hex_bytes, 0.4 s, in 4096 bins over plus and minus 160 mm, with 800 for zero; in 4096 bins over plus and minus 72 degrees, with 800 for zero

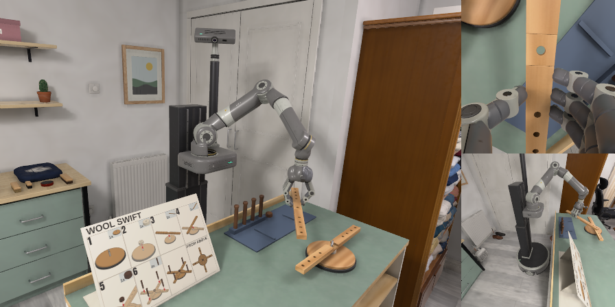R 335 548 1277, 0 100 0, -99 0 15, 30, tips 0 -27 175, 30 26 178, 0 27 178, -30 27 178. Base. Camera 710, 1 25 97, 100 -4 0

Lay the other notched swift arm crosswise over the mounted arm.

A516BA6E8800802639E60800800800800800800800800800800800800800800800
